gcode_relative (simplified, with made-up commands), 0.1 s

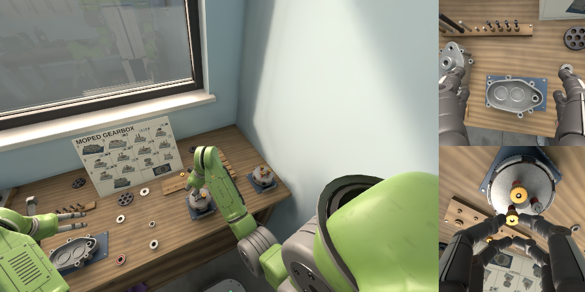R 507 -92 106, 23 20 -95, -63 78 1, 14, tips 18 -14 147, 18 16 147, -18 7 143, -18 -7 143. L 511 393 166, 40 15 -91, 3 -99 -15, 126, tips 18 74 147, 18 -74 147, -18 -74 147, -18 74 147. Base. Camera 105 -33 772, 64 -28 -72, -41 -91 0

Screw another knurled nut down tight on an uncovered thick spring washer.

T1 G91 G1 X0.4 Y-3.4 Z-0.1 A0.0 B0.0 C-12.7 S0.0
